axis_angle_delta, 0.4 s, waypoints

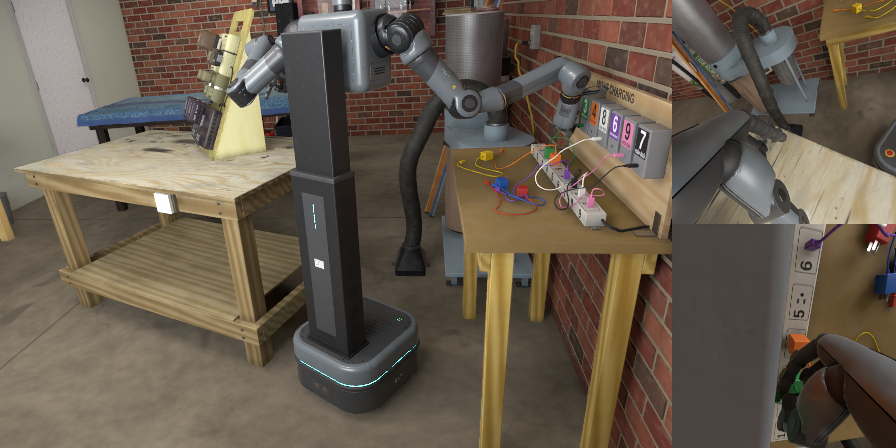R 538 -603 1030, 88 10 -46, -47 24 -85, 0, tips 14 41 106, 24 53 111, 6 44 64, -13 42 57. L 182 520 1142, -21 -4 -98, -92 34 18, 71, tips 17 13 122, 29 -104 124, 6 -44 75, -13 -40 67. Base. Camera -1244 -1139 1438, 66 64 -39, 67 -74 -8

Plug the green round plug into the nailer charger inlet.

right position: -0.1 0.2 0.2; rotation: -0.84 -0.50 0.20 0.3; gripper: 1.5; thumb: 0.3 -1.6 0.2; index: 0.1 1.5 -0.3; middle: 0.0 -0.1 1.0; ring: 0.0 -0.2 0.9
left position: -0.1 0.1 0.0; rotation: -0.86 -0.51 -0.04 0.1; gripper: 7.0; thumb: 0.0 0.0 0.0; index: 0.0 -0.2 0.0; middle: 0.0 0.0 0.0; ring: 0.0 0.0 0.0
base: 0.0 0.0 0.0
